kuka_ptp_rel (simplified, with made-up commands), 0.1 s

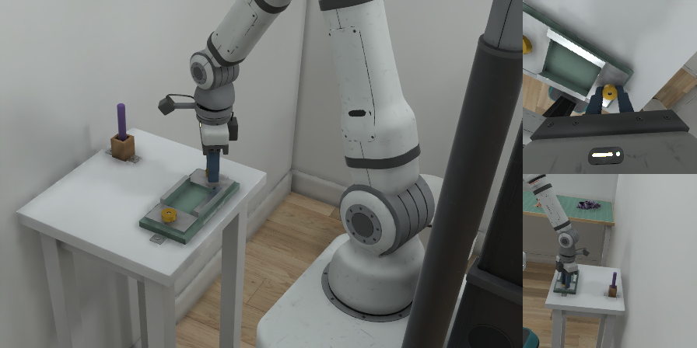R joints 11 17 129 0 34 127, 445 -75 39, 0 0 -100, 67 -74 0, 25. Torso joints 404. Base. Camera -211 815 803, 43 -70 -57, -83 -55 5

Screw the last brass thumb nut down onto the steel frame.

PTP_REL {A1 0.03, A2 0.01, A3 -0.02, A4 0.10, A5 0.05, A6 11.96}
GRIP(0.0)
